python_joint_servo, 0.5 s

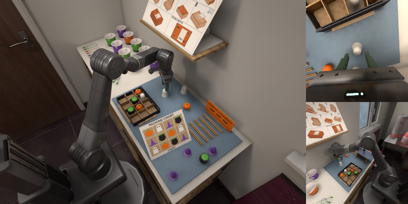R joints -23 45 62 0 74 -142, 636 174 100, 0 0 -100, 26 96 0, 51. Torso joints 373. Base. Camera 184 -447 883, 31 55 -78, 84 -54 -4
arm.servo_j([-0.402, 0.778, 1.080, 0.001, 1.285, -2.472])
arm.gripper.move(0.051)
torso.move(0.373)
base.move(0.000, 0.000, 0.000)

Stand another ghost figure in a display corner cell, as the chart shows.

arm.servo_j([-0.404, 0.790, 1.097, 0.000, 1.254, -2.468])
